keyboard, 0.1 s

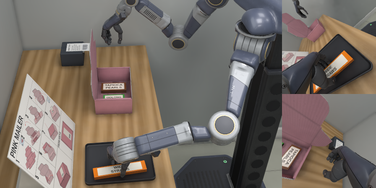R -119 907 1586, 15 99 1, -98 14 14, 33, tips 15 23 124, 21 71 125, 4 70 125, -12 71 121, -27 74 109. L -63 1061 947, -12 99 -1, 12 0 -99, 40, tips 17 -20 124, 21 -75 125, 4 -74 125, -13 -72 122, -27 -90 109. Base. Camera 1080, 0 61 79, 100 -1 0

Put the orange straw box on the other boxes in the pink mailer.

L> r17 q2 x15
